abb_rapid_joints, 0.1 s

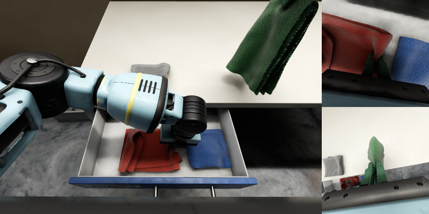R joints 145 48 -84 96 91 -96 47, 580 -276 1063, 37 1 -93, 1 -100 0, 8. L joints 114 0 -107 95 81 -83 97, 395 -40 692, 0 15 -99, -1 -99 -15, 11. Torso joints 313. Base. Head 0 56. Camera 214 0 1201, 56 0 -83, 0 -100 0
T_ROB_R: MoveAbsJ [145.4,48.4,-84.0,95.6,91.3,-96.2,47.0], vmax, fine, tool0;
T_ROB_R: g_MoveTo 8.1;
T_ROB_L: MoveAbsJ [114.5,0.3,-106.8,95.4,80.6,-82.5,96.9], vmax, fine, tool0;
T_ROB_L: g_MoveTo 11.4;
Set_torso [312.5];
Set_base [0.0,0.0,0.0];
Set_head [0.1,55.9];

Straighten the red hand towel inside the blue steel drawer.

T_ROB_R: MoveAbsJ [145.4,48.4,-84.0,95.5,91.3,-96.2,46.9], vmax, fine, tool0;
T_ROB_R: g_MoveTo 4.0;
T_ROB_L: MoveAbsJ [114.1,0.1,-106.9,95.0,80.2,-82.0,96.8], vmax, fine, tool0;
T_ROB_L: g_MoveTo 5.5;
Set_base [0.1,-0.2,0.0];
Set_head [0.1,56.0];
